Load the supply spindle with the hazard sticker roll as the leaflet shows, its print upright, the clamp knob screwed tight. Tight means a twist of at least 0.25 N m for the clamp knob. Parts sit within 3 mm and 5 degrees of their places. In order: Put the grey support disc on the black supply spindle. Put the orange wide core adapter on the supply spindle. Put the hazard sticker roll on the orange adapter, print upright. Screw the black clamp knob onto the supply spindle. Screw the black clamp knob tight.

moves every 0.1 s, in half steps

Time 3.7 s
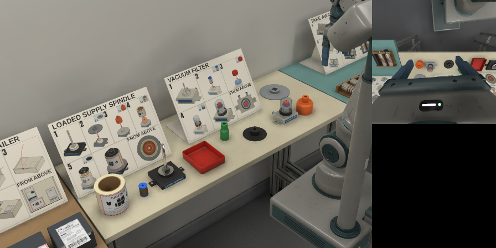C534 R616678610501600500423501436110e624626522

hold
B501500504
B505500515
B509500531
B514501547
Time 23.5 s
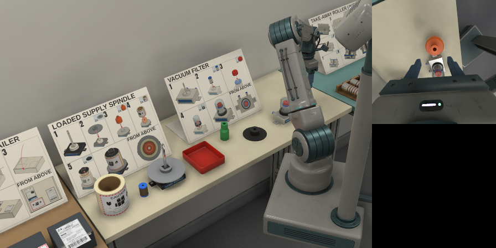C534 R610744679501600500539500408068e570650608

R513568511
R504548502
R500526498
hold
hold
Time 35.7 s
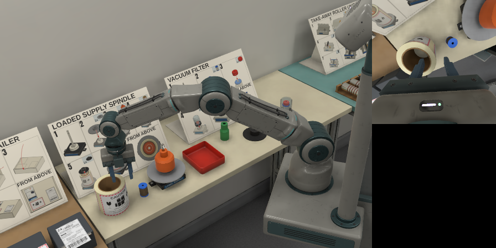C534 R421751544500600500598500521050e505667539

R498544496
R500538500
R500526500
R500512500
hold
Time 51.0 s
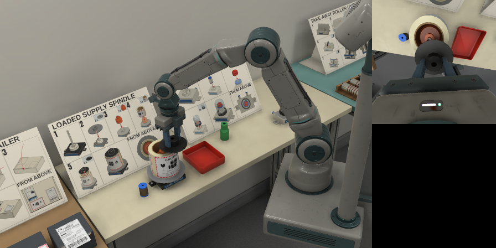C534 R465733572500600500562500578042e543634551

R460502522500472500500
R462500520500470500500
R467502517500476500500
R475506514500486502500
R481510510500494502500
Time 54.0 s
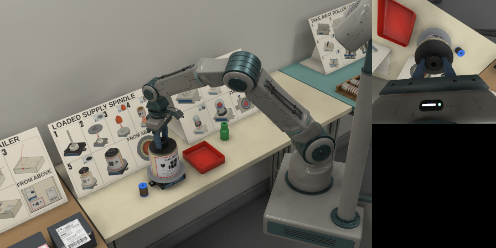C534 R456738577500600502450502413042e526645535

R502502498496608500500
R502502498496608500500e483518471
R500502498496606500500
R500502498496606502500
R500502498496608502500
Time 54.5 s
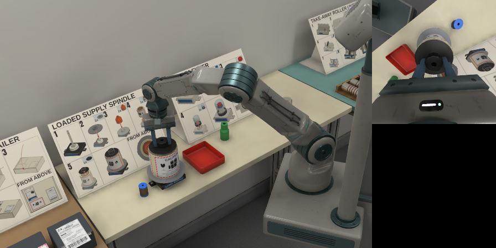C534 R456738577501600502400501494042e522649527

R500502498496608502500e483522469
R500502498498606502500
R500502498498606502500
R500502498498608502500
R498502500498608502500e483530471
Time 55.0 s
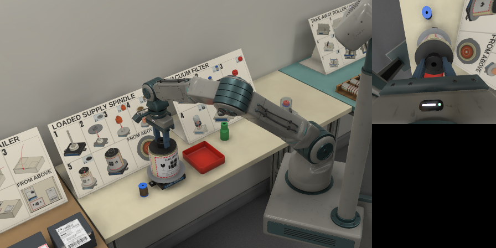C534 R456738577501600501440500580042e518655519

R498502500498606502500
R498502500498606500500
R498502500498608500500
R498502500498608500500e482536476
R498502500498606500500
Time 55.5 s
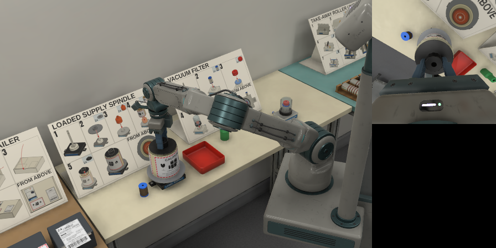C534 R456738577500600501533499594042e514664512

R498502500498596500500
R498502500498580500500
R498502500498548500500
R498502500498518500500
hold
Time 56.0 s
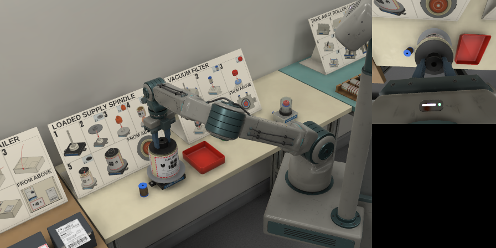C534 R456738577500600501574499568042e512669509

hold
R498502502498498500514
hold
hold
hold
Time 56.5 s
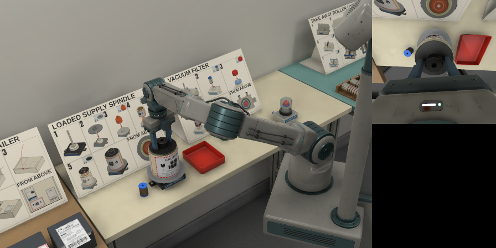C534 R456738577500600500573500568056e511669510

R502500500500494500500
R500500500500466500500e504494502
R500500500500434500500
R500500500500410502500
R500500500500396502500
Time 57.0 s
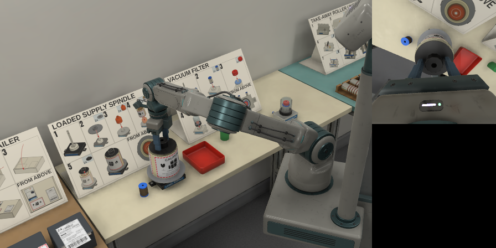C534 R456738577500600500530500596056e513665512

R502500500500392502500e516470519
R500500500500390502500
R500500500502390500500
R500498500502390502500
R500498500500390502500
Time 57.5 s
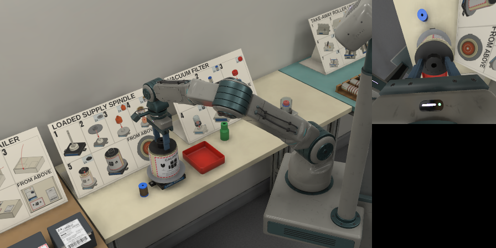C534 R456738577500600500435500576056e518657518

R502498500500390500500e515474529
R500500500500390500500
R500500500500390502500
R500498500500390502500
R502498500500390500500e513480529
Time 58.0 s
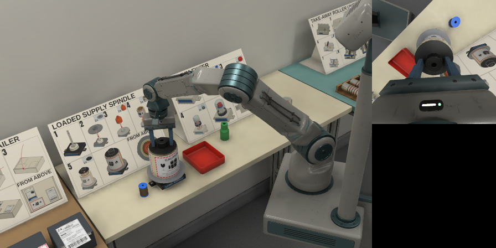C534 R456738577500600500401500484056e522649527

R500500500500390500500
R500500500500390502500
R500498502500390502500
R502498500500390500500e511488527
R500500498500390500500
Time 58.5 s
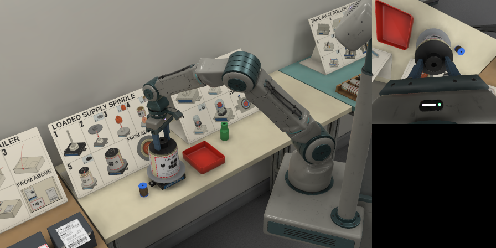C534 R456738577500600500461500408056e526645535

R500500500500390502500
R500498502500392502500
R502500502500392500500
R500500500500390500500
R500500500500390502500e508494521
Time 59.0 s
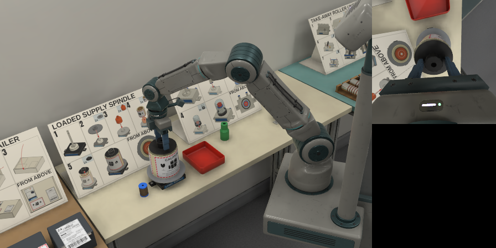C534 R456738577500600500557499418056e529642543

R500500500500390502500
R500500498500390502500
R500498500500390502500
R502498502500390502500
R500500500500390500500
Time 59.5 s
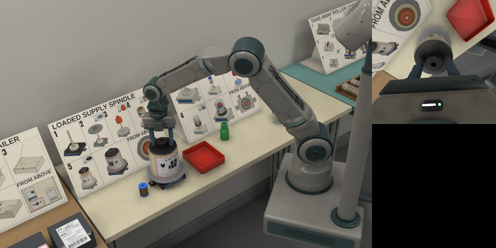C534 R456738577500600500600500505056e531641550

R500500500500392500500e504500518
R500500500500402502500
R500500500500416502500
R500500502500450500500
R500500500500482500500
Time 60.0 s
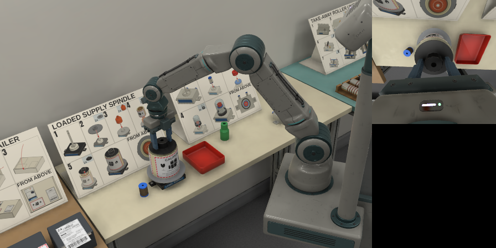C534 R456738577501600500573500568056e532641555

hold
hold
R500500500500502500474
hold
hold
hold
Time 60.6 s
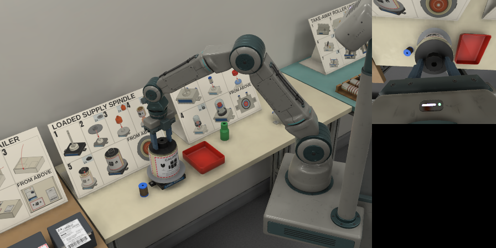C534 R456738577500600500573500568056e532641555

hold
hold
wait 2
R500500500500504500500
R500500500500532500500
R500500500500566500500
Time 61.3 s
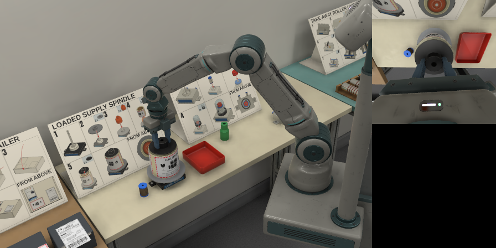C534 R456738577500600500579500561042e532641554

R500500500500592500500
R500500500500604500500
R500500500500608498500e491504473
R500500500500610498500
R500500500500610498500
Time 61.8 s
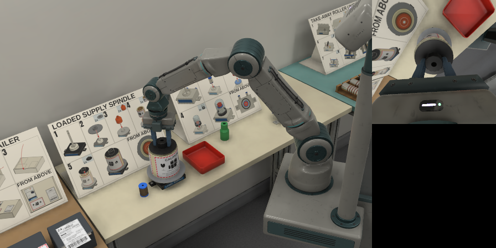C534 R456738577500600500596500473042e530641548

R502500500498610498500
R502500500498610498500e489506471
R502500500498610498500
R502500500498610498500
R502500500498610498500
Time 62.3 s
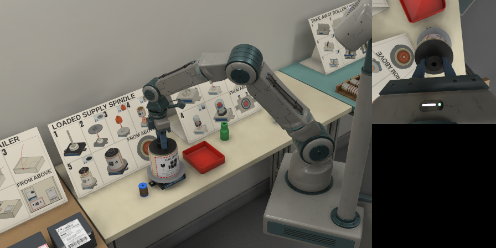C534 R456738577499600501528501404042e528643541

R502500500498610498500e487512471
R502500500496610498500
R502500498496608498500
R502502498496608498500
R502502498496610500500e485518469
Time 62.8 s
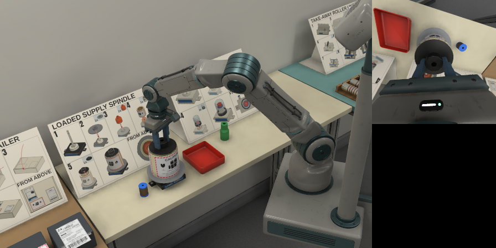C534 R456738577500600502434501425042e525646533

R502502498496610500500
R502502498496610500500
R502502498496610500500
R500502498496610500500e483524469
R500502498496610500500
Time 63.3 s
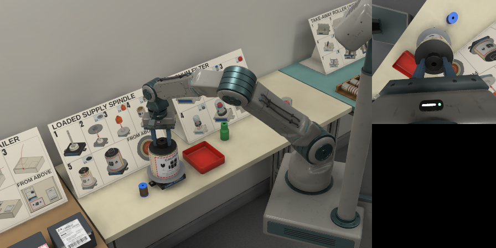C534 R456738578501600502401500517042e521651524

R500502498496610500500
R500502498498610500500
R498502498498610500500e481530472
R498502498498610500500
R498502498498608500500
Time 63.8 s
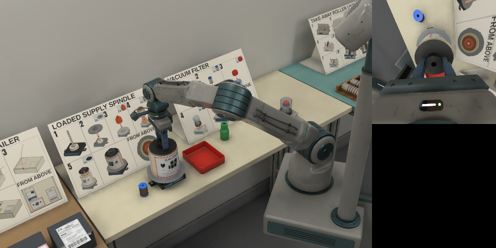C534 R456738577501600501462499593042e516659516

R498502500498608500500e482534476
R498502500498610500500
R498502500498608500500
R498502500498598500500e484532483
R498502500498584500500
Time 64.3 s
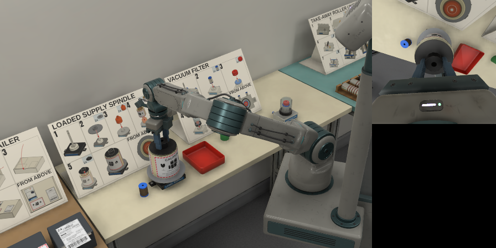C534 R456738577501600501555499584042e512667510

R498502500498550500500
R498502502498518500500
hold
hold
R498502502498500500514
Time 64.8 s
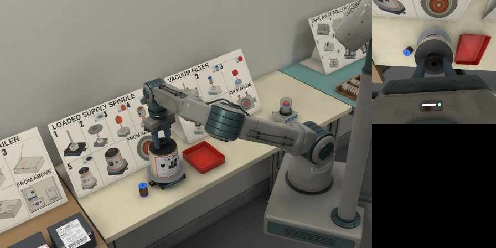C534 R456738577501600501573499569042e511670509

hold
hold
hold
R500500500500494500500
R500500500500466502500
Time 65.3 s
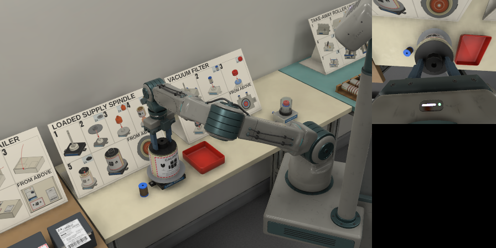C534 R456738577501600500572500570056e511669510

R500500500500434502500
R502498502500410502500e511474515
R500500500500398500500
R500500500500394500500
R500498500500392502500
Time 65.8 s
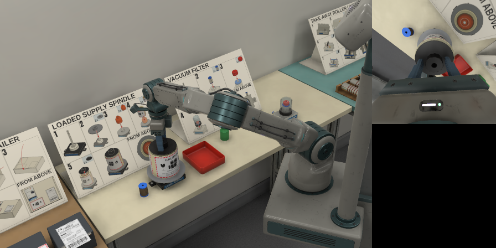C534 R456739577501600500500500600056e514662514

R500498500500392502500
R500500500500392502500e516472523
R500500500500394502500
R502500500500394502500
R502498500500392502500
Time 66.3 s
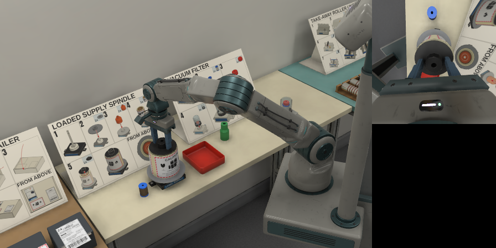C534 R456738577500600500417500555056e519654521

R500498502502392502500
R500500500502392500500e513482527
R500500498500392500500
R500500500500394500500
R500498502500394502500
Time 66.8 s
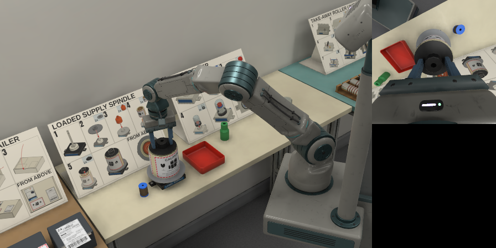C534 R456738577500600500408500460056e523648530

R500498500500392502500e513484527
R500498498500392500500
R500500500500392500500
R500500502500392502500
R502500500500394502500
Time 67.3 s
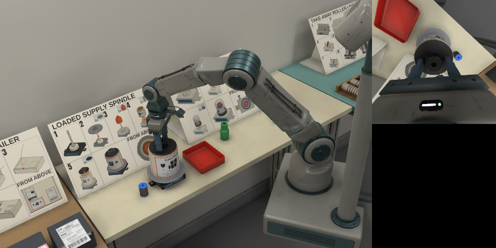C534 R456738577500600500484500401056e527644538

R502498498500394500500e508492523
R500500500500392500500
R498500500500392502500
R500498502500392502500
R502498500500392500500
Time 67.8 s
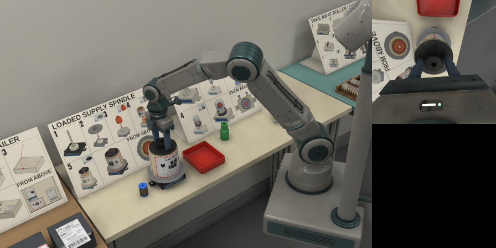C534 R456738577500600500574500432056e529642545

R500500500500392500500
R500500500500394502500e506496520
R500500500500394502500
R500500500500392502500
R500500502500392500500
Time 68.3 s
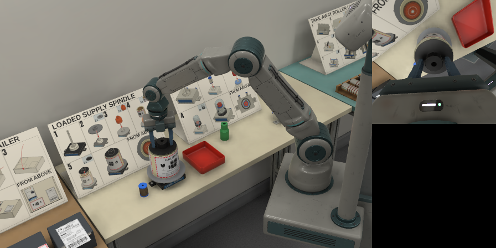C534 R456738577500600500597500524056e531641552

R500500502500394500500
R500500500500404502500
R500498500500420502500
R502498500500452500500e502500504
R500500498500482500500
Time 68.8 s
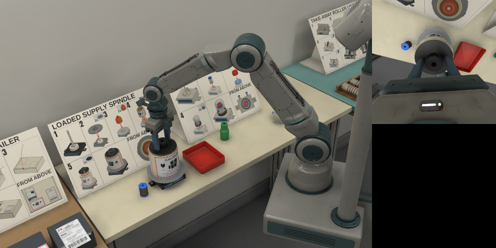C534 R456738577500600500553500585056e533640557

hold
hold
R502500502500502500474
hold
R500500500500500500500
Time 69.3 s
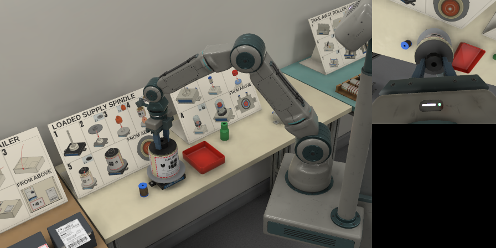C534 R456738577500600500552500585043e533640556

hold
R500498500500506500500
R500500500500532500500
R500500500500564500500
R500500500500590500500
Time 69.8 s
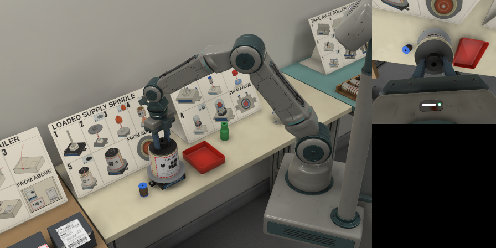C534 R456738577500600500571500571043e532641555

R500500500500602500500
R500500500498606498500
R500500500498608498500e491504473
R500500500500608498500
R500500500498608498500
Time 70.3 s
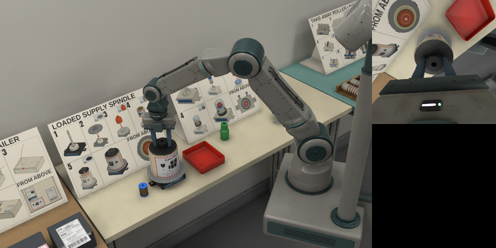C534 R456738577500600500598500482043e530641548

R500500500498606498500
R502500500498606498500
R502500500498608498500e489508471
R502500500498608498500
R502500500498608498500
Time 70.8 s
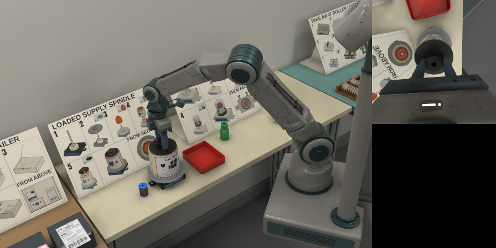C534 R456738577499600501539501408043e528643541

R502500500498608498500
R502500500498608498500e487512471
R502500500496608498500
R502500498496608498500
R502500498496608498500
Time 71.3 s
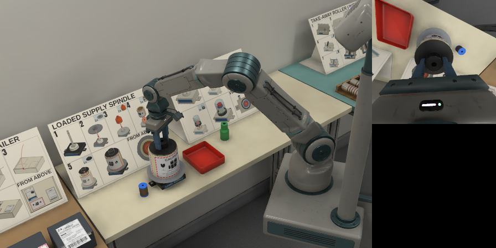C534 R456738577500600501444501417043e525646534

R502502498496606500500e485518469
R502502498496606500500
R502502498496608500500
R500502498496608500500
R500502498498608500500e483522469
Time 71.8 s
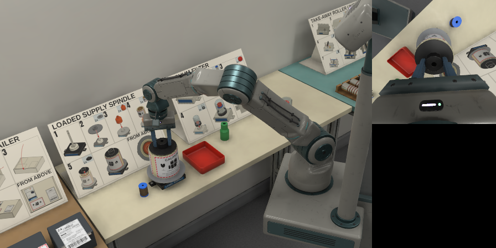C534 R456738577500600501400500502043e522650526

R500502498498608500500
R500502498498608500500
R500502498498608500500e481530472
R498502498498606500500
R498502498498606500500
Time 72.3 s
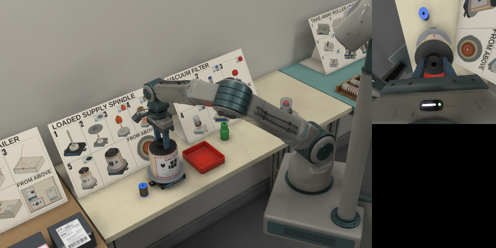C534 R456738577500600501447499585043e517657517

R498502500498608498500e482534476
R498502500498608498500
R498502500498608498500
R498502500498606498500e480536482
R498502500498596498500
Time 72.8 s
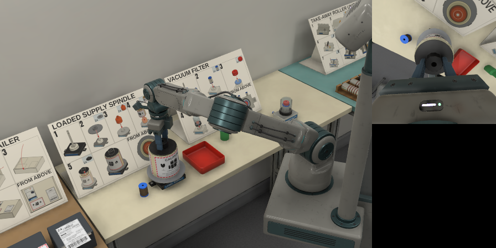C534 R456738577500600501541499591043e513666511

R498502500496582498500
R498502500496548500500
R498502500498518500500
hold
hold
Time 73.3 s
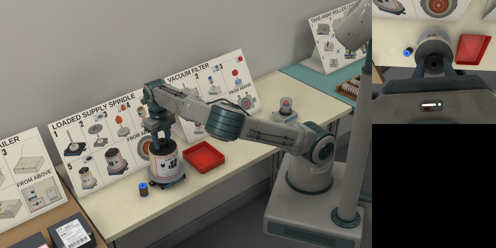C534 R456738577500600501573499568043e511670509

R498502502498498500512
hold
hold
hold
R500500500498494500500
